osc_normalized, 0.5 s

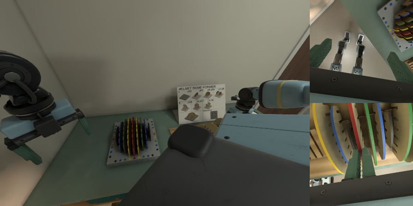R 54 -720 161, 0 0 -100, -62 -78 0, 5. L 431 -31 358, 0 0 -100, 0 -100 0, 110. Base. Head -49 34. Camera 116 -67 624, 54 -62 -57, -75 -66 0

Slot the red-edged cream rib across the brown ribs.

[0.018, 0.008, 0.637, 0.000, 0.000, 0.000, 1.00, 0.000, 0.000, 0.000, 0.000, 0.000, 0.000, -1.00, 0.000, 0.000, 0.000, 0.000, 0.000]
